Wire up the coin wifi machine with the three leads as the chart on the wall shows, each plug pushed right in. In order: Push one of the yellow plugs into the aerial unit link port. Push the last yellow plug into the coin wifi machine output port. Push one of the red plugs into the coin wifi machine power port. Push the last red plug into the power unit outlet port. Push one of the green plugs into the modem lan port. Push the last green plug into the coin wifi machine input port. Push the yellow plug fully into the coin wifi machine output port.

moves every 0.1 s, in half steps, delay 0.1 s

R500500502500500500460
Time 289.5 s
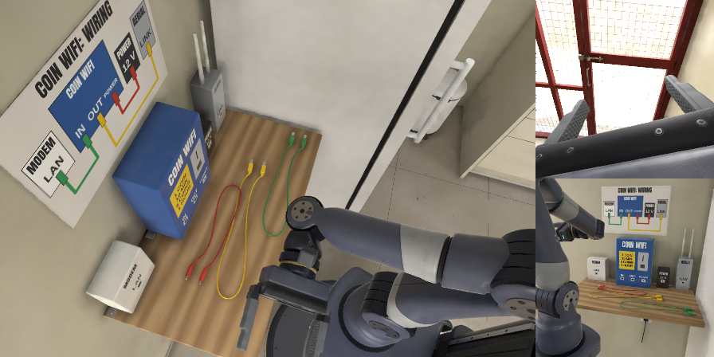C561 R509657257475507403409464521110e589611279

R490512527500512498460
R475532569500530494460
R465544598503542490460
R463550606503546488460
R463552604503548488460
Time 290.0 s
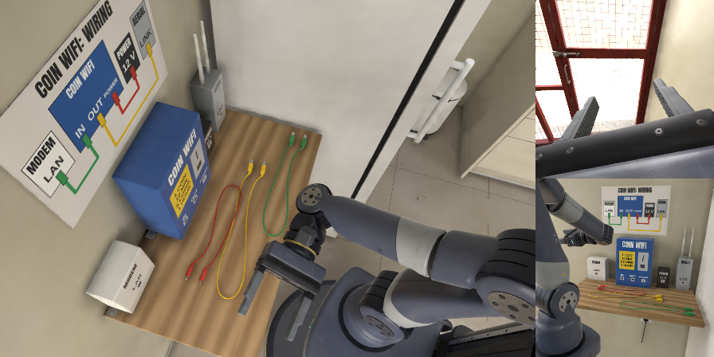C561 R503666275450510414416469545071e583611279

R465552604505550486460
R467552606505550484460
R467552606505550484465
R467552604505550482500
R471552600503550480500
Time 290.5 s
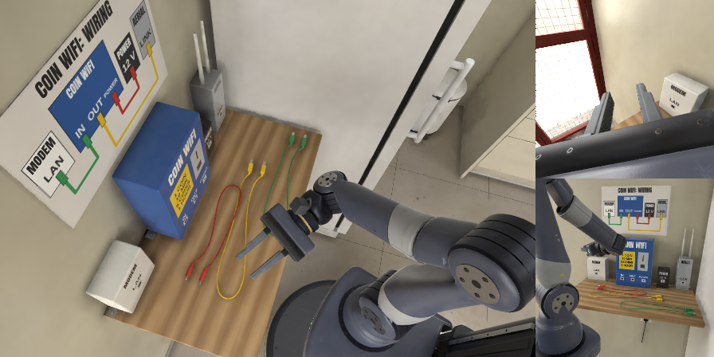C561 R493680303420523445441477577026e577610284

R474552596503550480500
R476550595505550478500
R478548589506550476500
R480548587504550476500
R485546581502550476500
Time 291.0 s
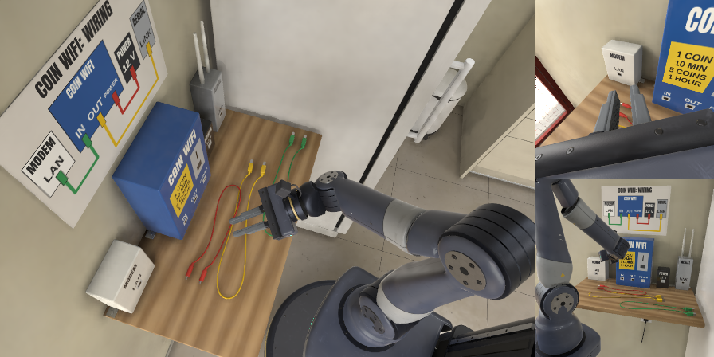C561 R487694328410542485476482596018e574610287

R487544577504548474500
R487542573504548474500
R489542571504548474500
R492542566504550476500
R494540564505550478500
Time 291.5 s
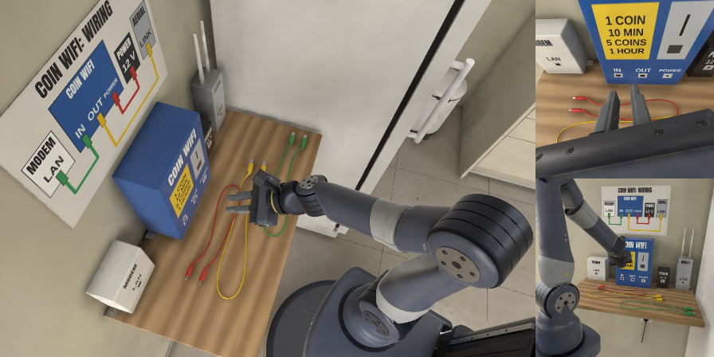C561 R484706347425562524515480597018e570610291

R494538560507550480500
R494536556509550483500
R497536552509552487500
R499534548511552491500
R499532544514552495500
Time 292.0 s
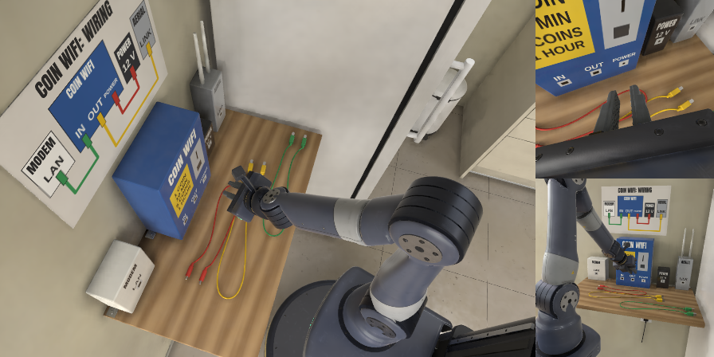C561 R483717362455567559554468578018e556613298

R499530540514552497500
R500528534514552501500
R502528530514552503500
R504528526514550507500
R507528520511550509500
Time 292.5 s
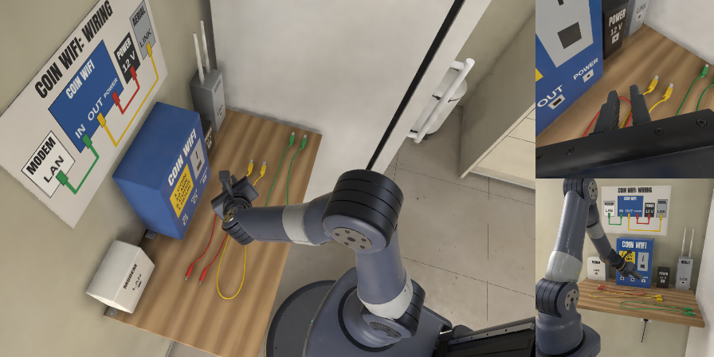C561 R483725371488558581583461539018e534621304

R507526516509550511500
R507526511509552513500
R510522507507546513500
R508518503503538510500
R506510500501524508500
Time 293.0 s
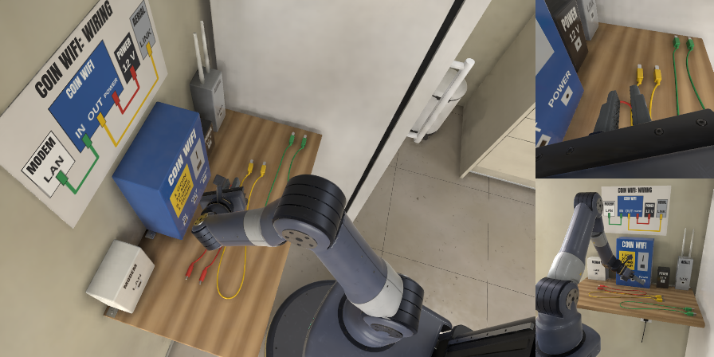C561 R484731374520552583595469497018e520631307

R502506500502510504500
R502500500
hold
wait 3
R504498502
hold
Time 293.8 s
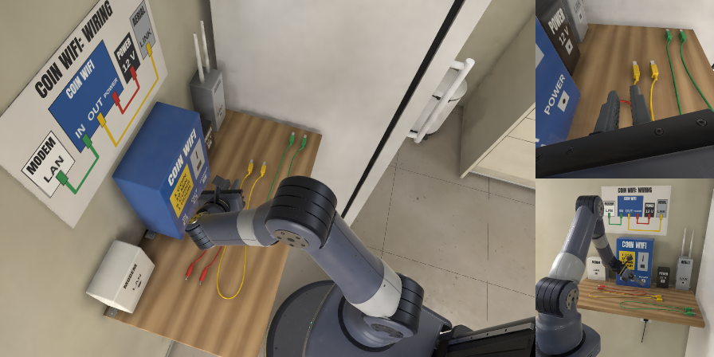C561 R485732374522552583595471492018e518632308

hold
R504500502
R507504515500502496500
R514512531501502490500
R519520545501502486500
R524522556501504484500
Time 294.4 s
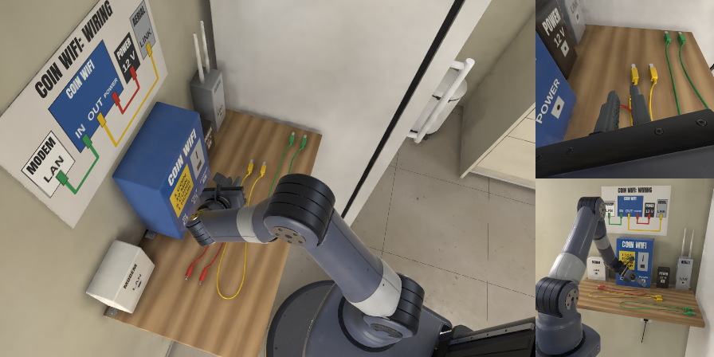C561 R487734379526550583594466491018e517636312

R526524560501504484500
R524524558501504484500
R521520549501504486500
R517518539501504488500
R513520523
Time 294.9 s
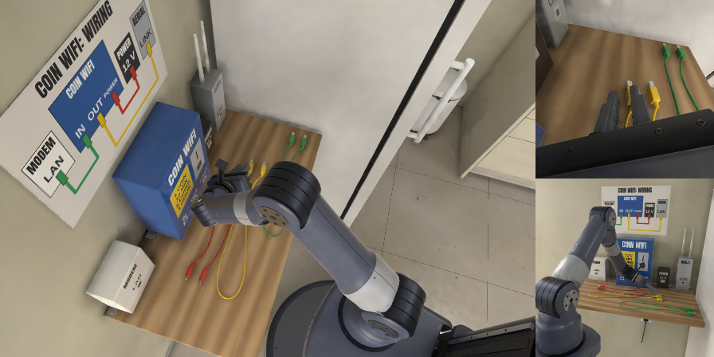C561 R492740394536545582587453487018e513644322

R507520511
R508512503
R512508501500500504500
R518508499499500510500
R522508497499500518500
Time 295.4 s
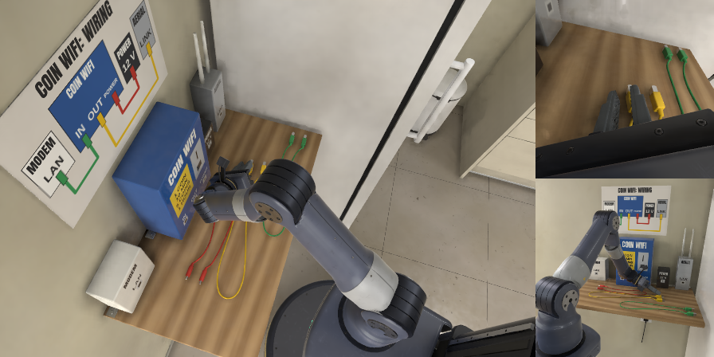C561 R494743396536544582587453487018e513645324

R522512497500500526500
R518512499502500530500
R510508501504500534500
R510500499504500534500
R510496499504500534500
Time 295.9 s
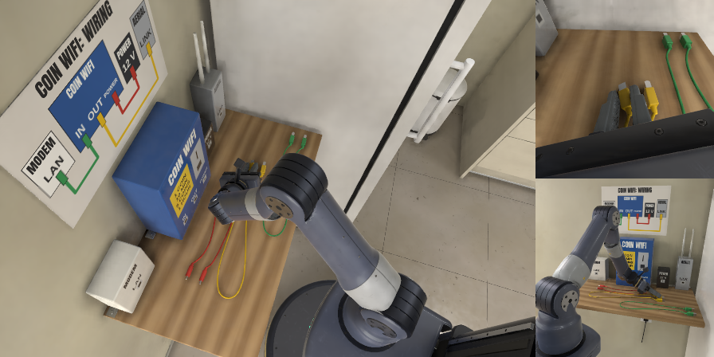C561 R498744396524549584596477486018e519640324

R506496498504500532500
R504496498503500520500
hold
hold
hold
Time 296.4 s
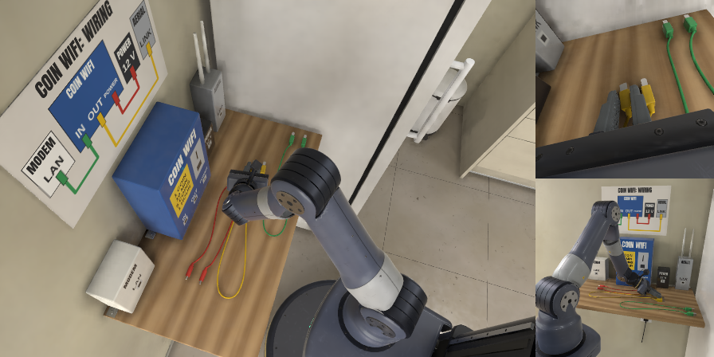C561 R499744395515551585599496485018e521637324

R502498502502500504494
R502500504501500508496
R502508502501500508500
R502516500502500504497
R502514500500500500500
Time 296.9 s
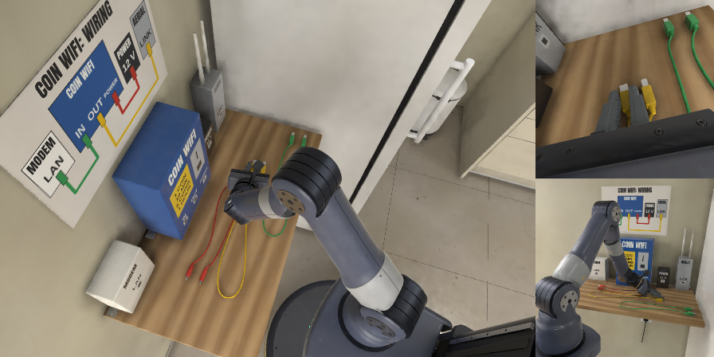C561 R499745396513551585599500485015e521638325

R502508500
R502508500498500500496
R502508500498500500508
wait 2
R498480506492482497490
R495452514486464493500
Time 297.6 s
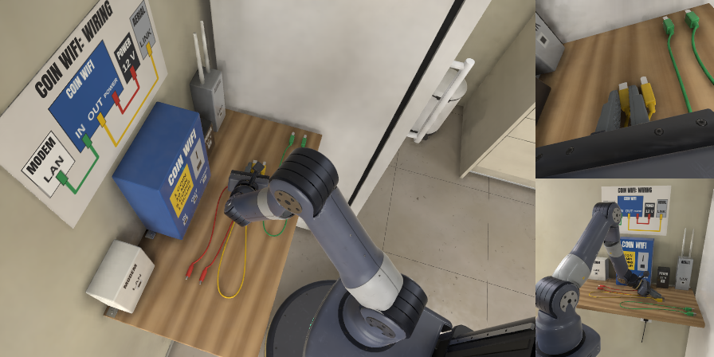C561 R499745396512551585599499487015e523636325

R494438530484456493500
R491444542484452493500
R488456553484450493500
R486466559484450495500
R484478565486450501500
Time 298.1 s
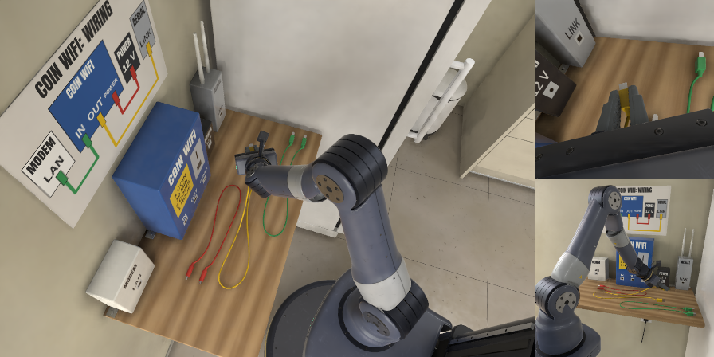C561 R496732407481564575595494530014e542626326

R483486567490450503500
R482494561494454506500
R478494555497458510500
R476498553503458512500
R474502554507454515500
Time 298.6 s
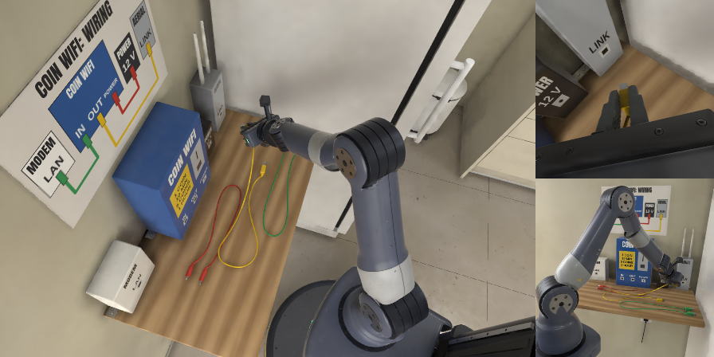C561 R490730423449567554573501568014e548631339

R471508550509452515500
R467512542511450517500
R466516530511454515500
R471514518511462513500
R477510509507472509500
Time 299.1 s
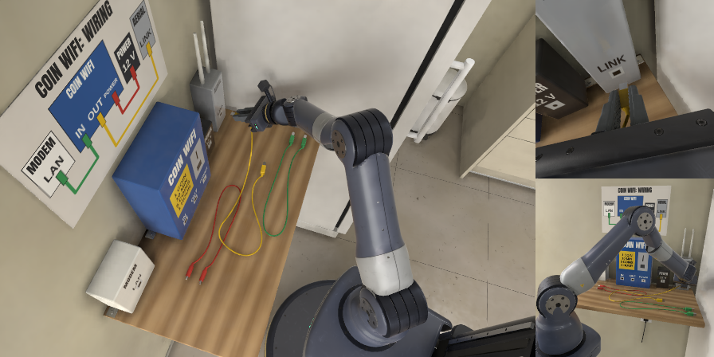C561 R482733434422554530537501593014e550647356

R490504501504488504500
hold
hold
hold
hold
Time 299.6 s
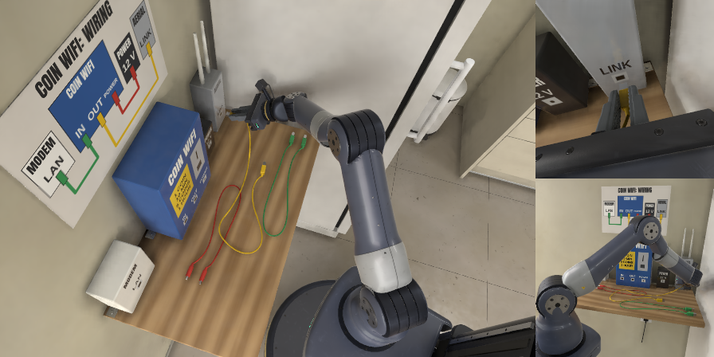C561 R480734435418551525529500596014e550650358

hold
R500498496
hold
hold
R500500498
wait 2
R498500498
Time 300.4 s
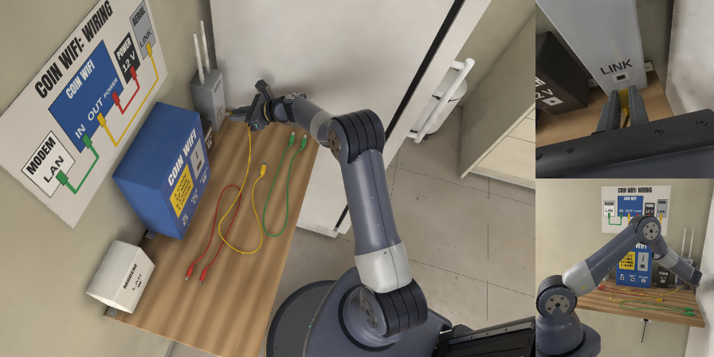C561 R479734435418551525529500596014e550650358

R494502498
R490502499
R490500501
R490498501
R490496501
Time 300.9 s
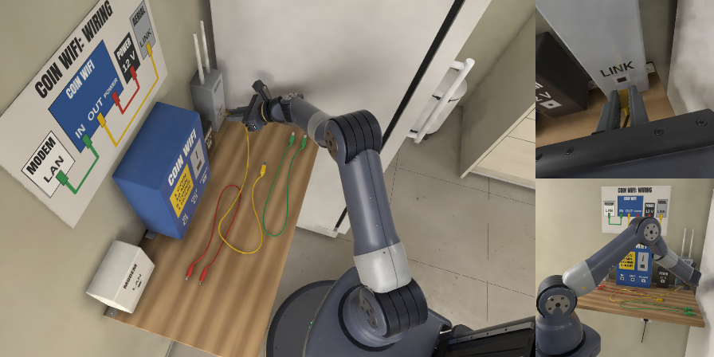C561 R477735435418551525529500596014e548651358

R490498501
R490498501
R490498501
R492498501
R490498503
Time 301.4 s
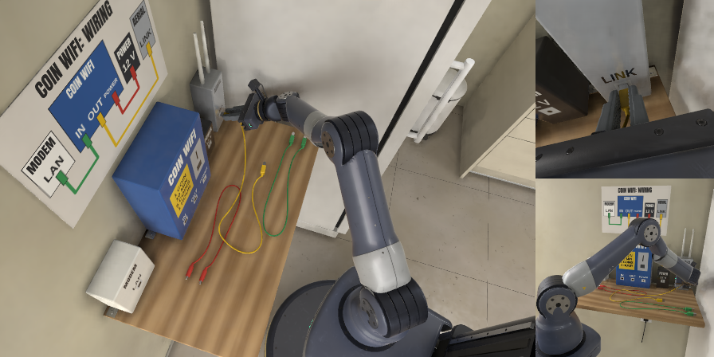C561 R474735436418551525529500596014e547652358

R488498503
R488498503
R484498505
R482498505
R482498505
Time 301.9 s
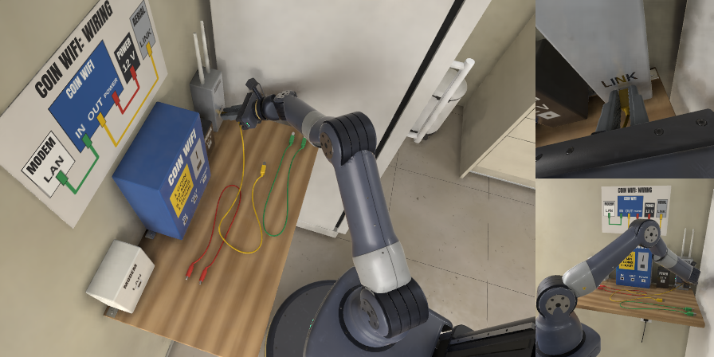C561 R472735436418552525529500596014e546653359

R484498505
R480496505
R478498507
R474498506
R474498506500498502500
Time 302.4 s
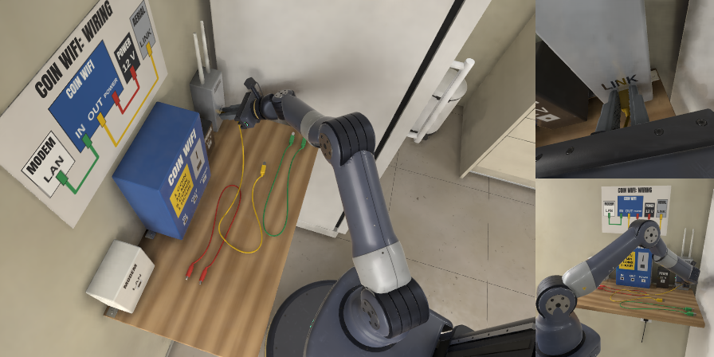C561 R472735437418552525529500596014e545654359

R498500500500500500500
hold
hold
hold
hold
R498500498
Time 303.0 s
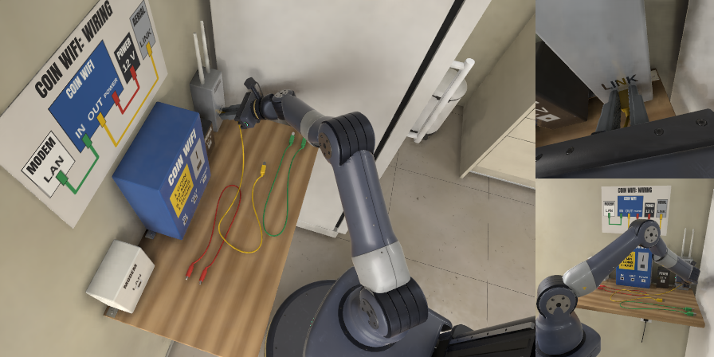C561 R472735437418552524529500596014e545653359

R500500498
R502500498
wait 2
R502500498500500500514
R502500498500500498504
R504492496
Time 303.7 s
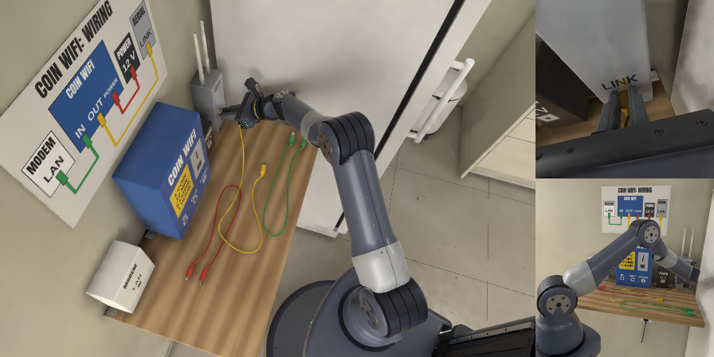C561 R472735437418552525529500596020e546653359

R508476495500500500500
R516470493500506500500
R522474493498518496500
R527476484499530490500
R534478470499538486500
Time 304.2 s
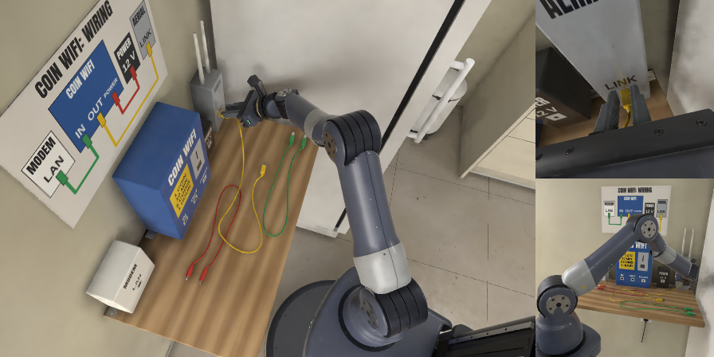C561 R476730435422554532538500593018e547644352

R539480457499544484500
R538486444499546482500
R536492434501546482500
R535494424503546484500
R536500416503548486500
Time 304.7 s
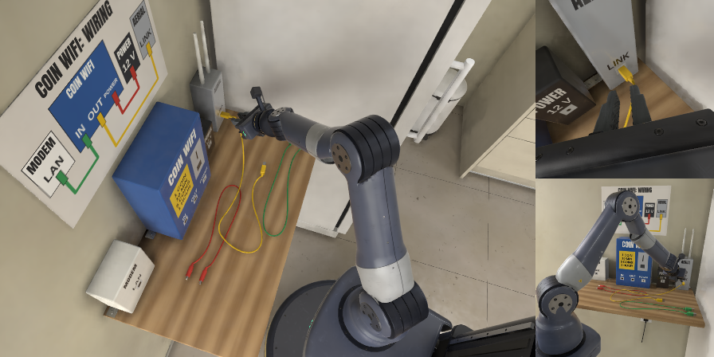C561 R486726422451564559571491570018e546627332

R534506410505548486500
R532512408509546489500
R530516408511548489500
R526520414511548491500
R524526415509548493500
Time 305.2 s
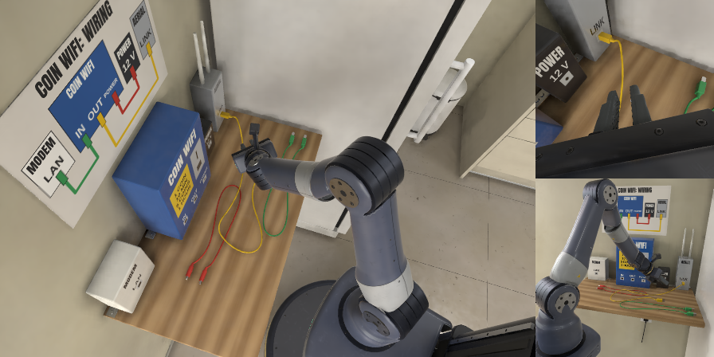C561 R495728398489562578592478531018e538623317

R521530425507548492500
R520536439505548492500
R515538457504546494500
R510534475502540496500
R507524486500526498500
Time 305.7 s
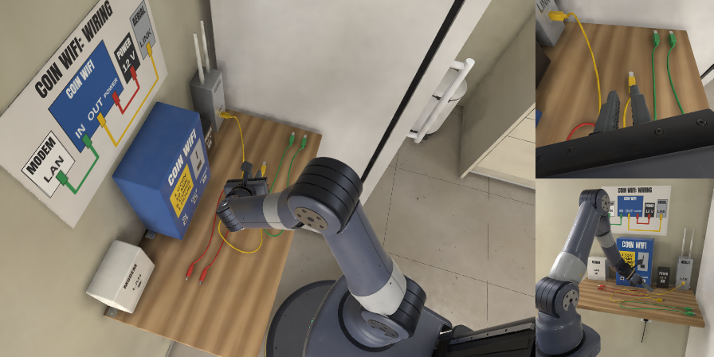C561 R500736381527556578595471488018e523631314

R504512494500512498500
hold
hold
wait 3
R502500502
hold
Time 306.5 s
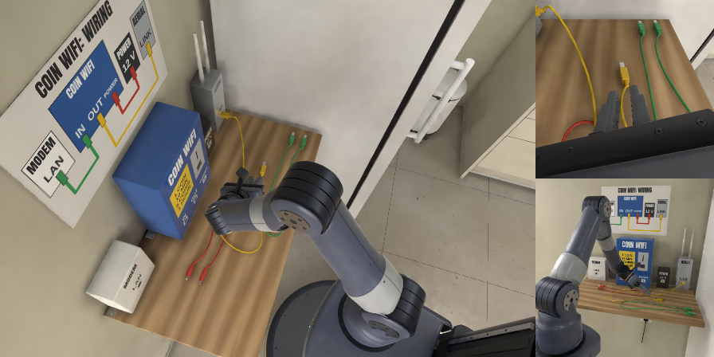C561 R501738380534556576593470480018e521633315

hold
R502498500
hold
R504500504
R506504524497498490500
R509510547495494480500
R510514557496494476500
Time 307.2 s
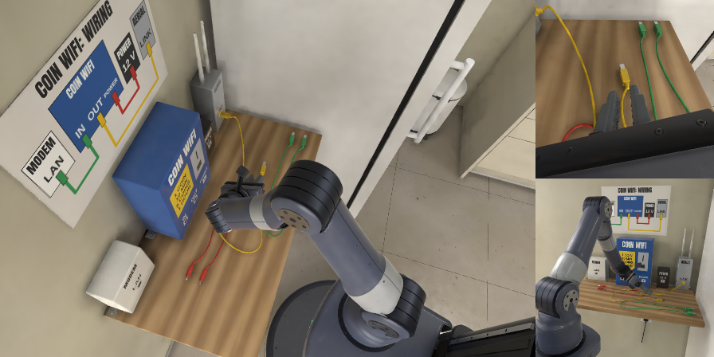C561 R502739384536555575592465482018e520635318

R512514553496494476500
R510516535497496484500
R505520514
R506512502
R512510499500500504500
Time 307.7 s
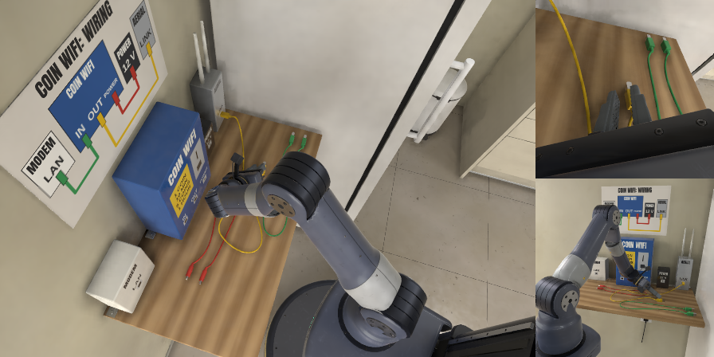C561 R503743394541551576586451486019e517641324

R516510497499500512500
R520510497501500520500
R522510497502500526500
R516512497502500530500
R510504499500502534500
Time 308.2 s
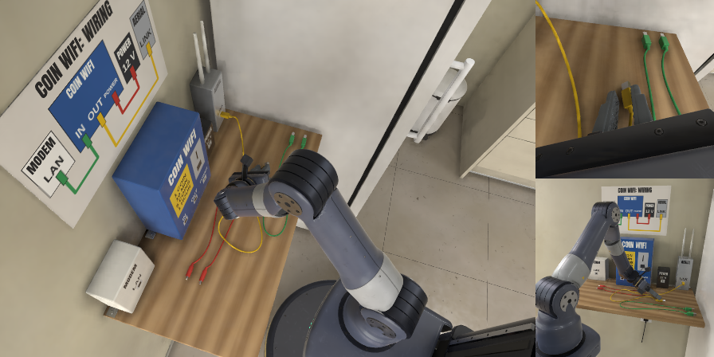C561 R507744393533555577593465485018e522637324

R512500499496502536500
R510498499495502538500
R508496501496502534500
R504496500497500520500
R502498500499500508500
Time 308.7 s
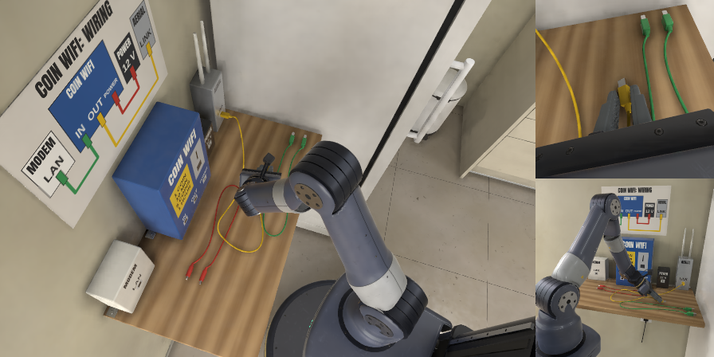C561 R509744393516565575599495484018e531630324

hold
hold
R502498500500500504496
R500500502499498508500
R502510502
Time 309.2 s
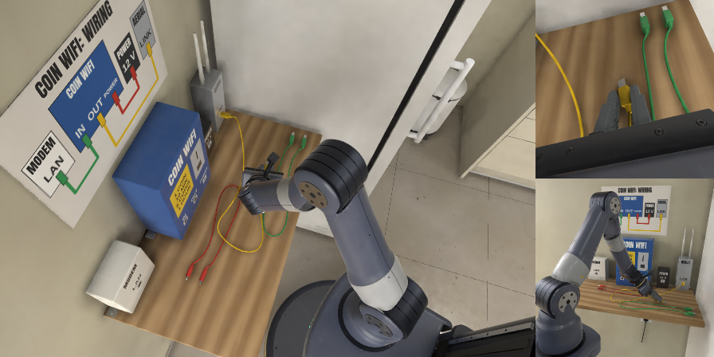C561 R509744393513565575599498484015e531630324

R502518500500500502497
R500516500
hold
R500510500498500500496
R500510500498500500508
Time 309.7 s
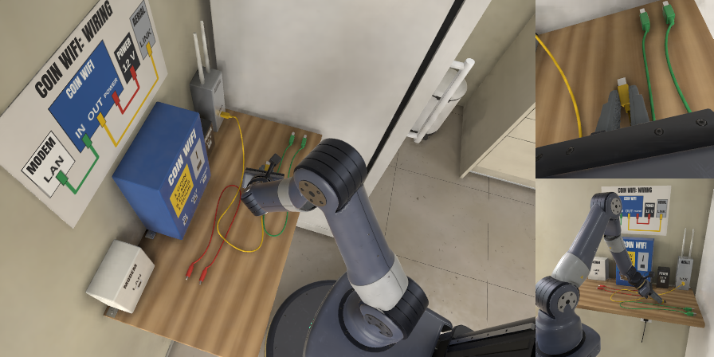C561 R509745393512565575599500484014e530631325

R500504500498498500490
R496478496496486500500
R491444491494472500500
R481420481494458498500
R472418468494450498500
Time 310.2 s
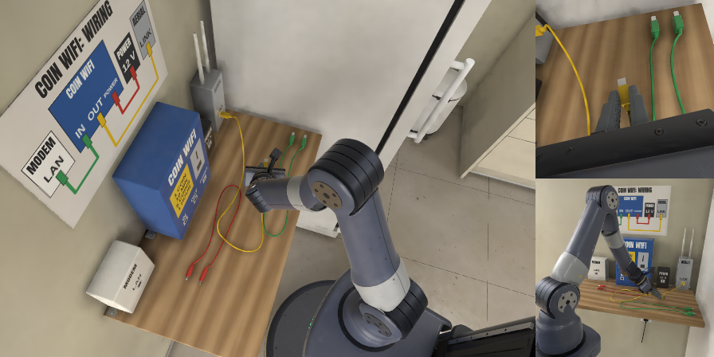C561 R506735391498568574600498504015e540623318

R463432455494450498500
R453446447494448498500
R448464442492448499500
R444478438492448499500
R440492438494448502500
